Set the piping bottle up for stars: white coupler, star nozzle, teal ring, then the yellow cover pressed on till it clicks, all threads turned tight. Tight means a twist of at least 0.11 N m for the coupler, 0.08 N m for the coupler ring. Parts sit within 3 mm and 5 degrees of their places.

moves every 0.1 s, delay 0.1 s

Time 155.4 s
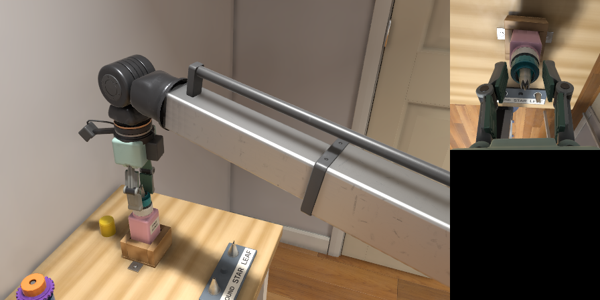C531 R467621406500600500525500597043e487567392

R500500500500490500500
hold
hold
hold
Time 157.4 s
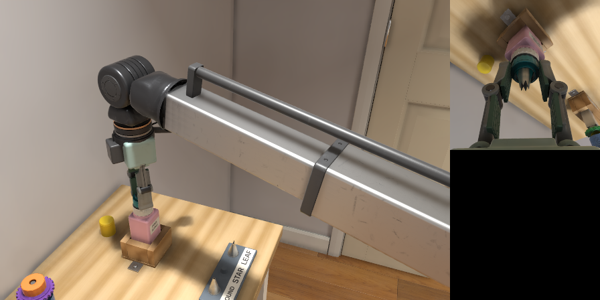C531 R467621406500600500538500407033e487568392

R500501500500560500500
R500501500500545500500
R500500500500527500500
hold
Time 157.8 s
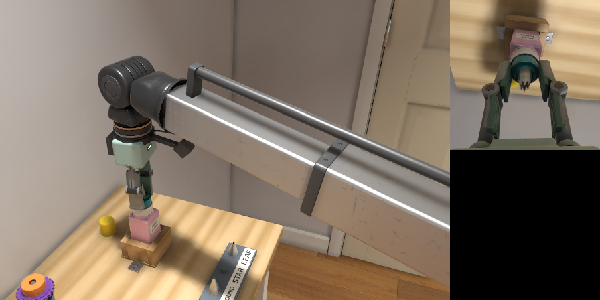C531 R467621406500600500474500403033e487568392

hold
hold
hold
R500500500500500500510
hold
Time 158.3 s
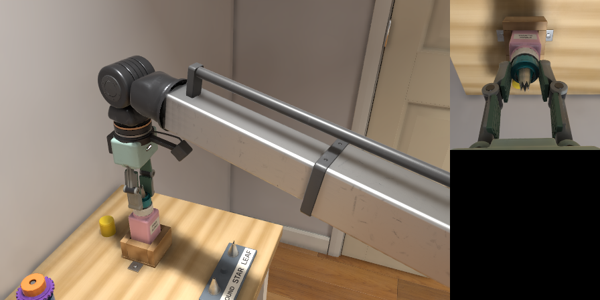C531 R467621406500600500467500406033e487568392

hold
hold
R500500500500498500500
R500500500500484500500
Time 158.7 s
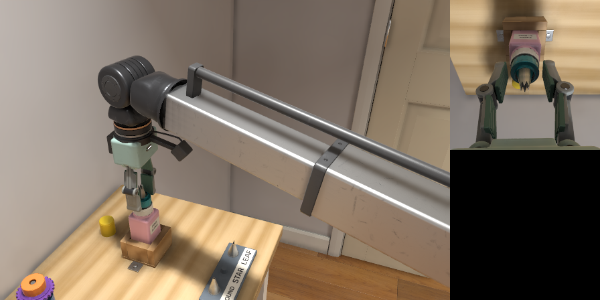C531 R467621406500600500467500406043e487568392

R500500500500466500500
R500500500500448500500
R500500500500436500500
R500500500500429500500
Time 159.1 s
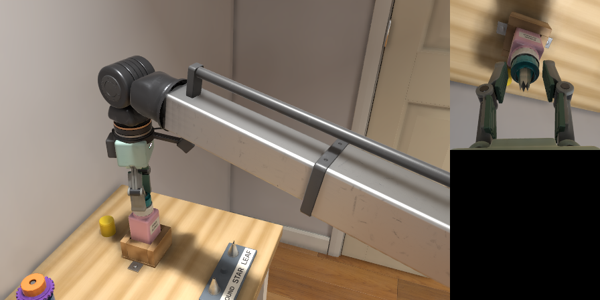C531 R467621406500600500506500400043e487568392

R500500500500426500500
R500500500500425500500
R500500500500424500500
R500500500500424500500
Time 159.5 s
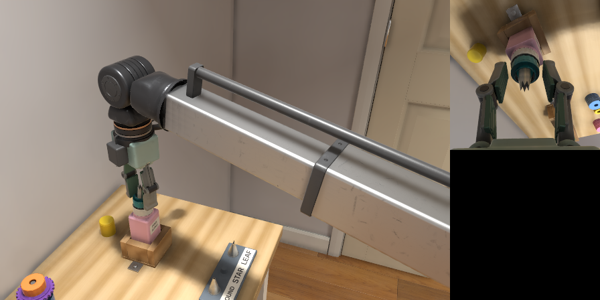C531 R467621406500600500578500437043e487568392

R500500499500424500500
R500500499500425500500
R500500500500425500500
R500500500500425500500
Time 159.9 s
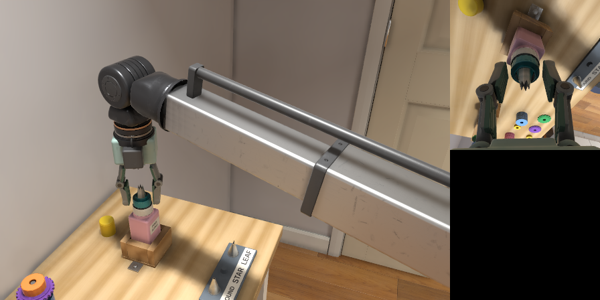C531 R467621405500600500598500518043e487568391

R500500500500425500500
R500500500500425500500
R500500500500425500500
R500500500500424500500
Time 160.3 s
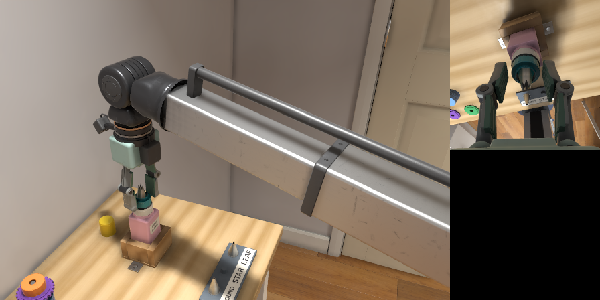C531 R467621406500600500551500586043e487568391

R500500500500427500500
R500500500500443500500
R500500500500463500484
R500500500500481500500
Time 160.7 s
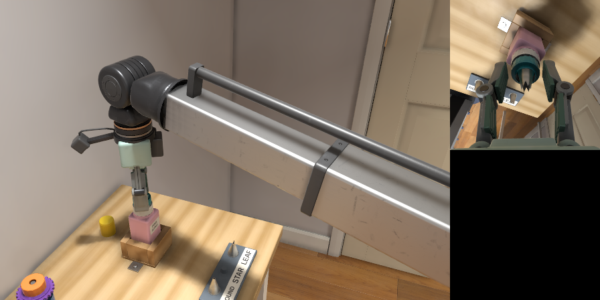C531 R467621406500600500478500598043e487568392

hold
hold
hold
hold
R500500500500517500500
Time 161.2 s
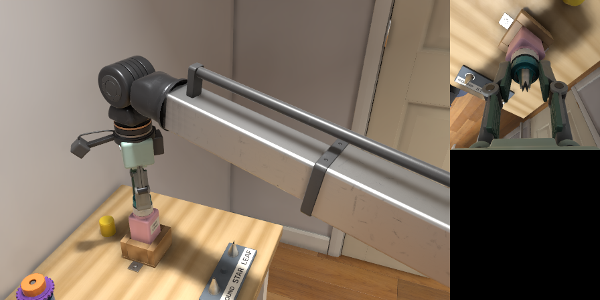C531 R467621406500600500467500595033e487568392

R500500500500535500500
R500500500500554500500
R500501500500565500500
R500501500500572500500
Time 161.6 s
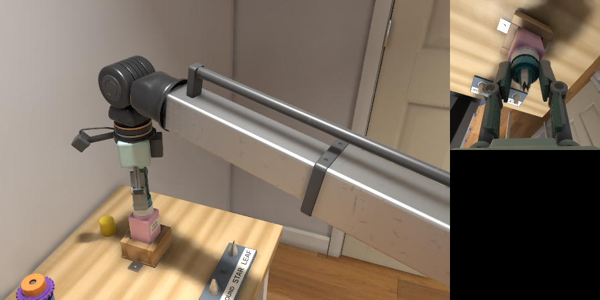C531 R467621406500600500489500599033e487568392

R500501500500575500500
R500501500500576500500
R500501500500576500500
R500501500500576500500
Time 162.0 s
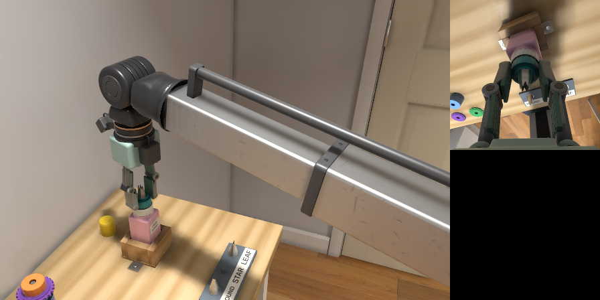C531 R467621406500600500572500569033e487568392

R500501500500576500500
R500501499500576500500
R500501499500576500500
R500501499499576500500
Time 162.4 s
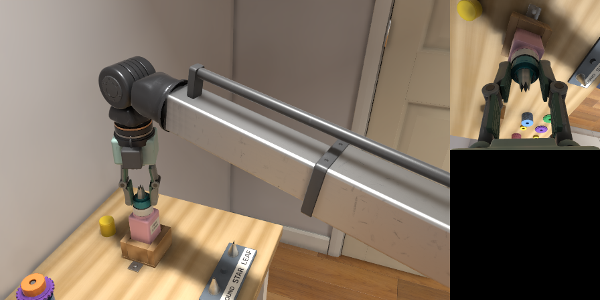C531 R467621406500600500600500490033e487568391

R500501500499576500500
R500501500499576500500
R500501500500574500500
R500500500500562500500
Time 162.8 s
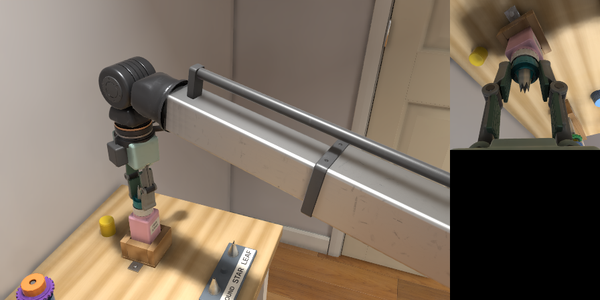C531 R467622406500600500557500418033e487568392

R499500500500547500500
R500500500499528500500
hold
hold
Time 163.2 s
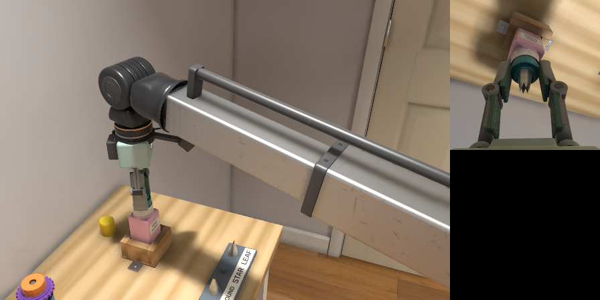C531 R467622406500600500502500400033e487568391

hold
R500500499500501500500
hold
R500500499500501500514
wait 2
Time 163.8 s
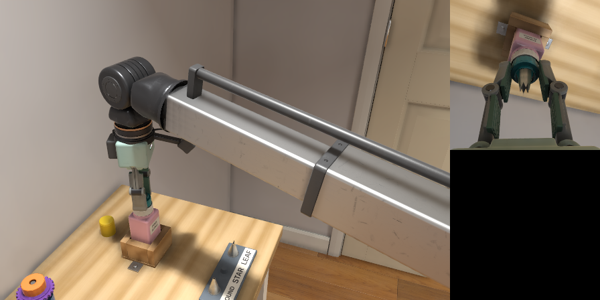C531 R467622406500600500498500400033e487568391

hold
hold
hold
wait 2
R500487500
